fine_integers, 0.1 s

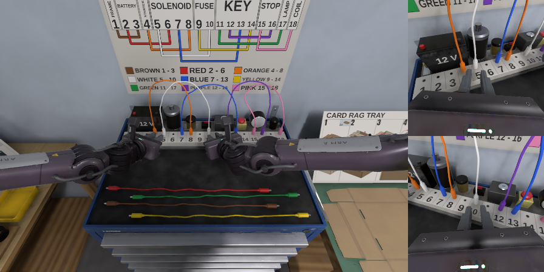R 627 -32 72, 84 27 -48, 35 -93 8, 18. L 626 168 72, 84 -26 -48, -34 -94 -8, 18. Base. Head 0 46. Camera 137 1 582, 70 0 -72, 0 -100 0
62707,-3239,7153,-25526,-5271,-15406,1803,62612,16811,7223,25577,-5181,15471,1803,0,0,0,23,7973

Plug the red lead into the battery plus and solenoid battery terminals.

60812,-4397,7794,-26273,-7248,-14010,1803,60815,17667,7854,26322,-7153,14075,1803,-5,-5,1,28,7970
